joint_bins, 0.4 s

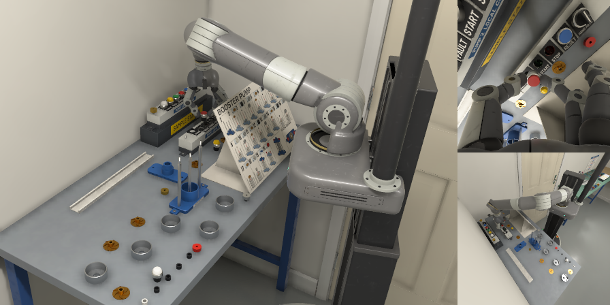R joints 7 71 -63 83 41 80 60, 511 -440 973, -5 -1 -100, -95 -31 5, 22, tips 0 -24 175, 30 95 176, 0 21 177, -30 95 176. Torso joints 892. Base. Camera 139 1292 1903, 13 -84 -53, -98 -19 6

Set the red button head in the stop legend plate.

150 137 128 109 129 134 139 12 128 128 128 128 128 128 128 128 128 128 128 128 128 128 128 128
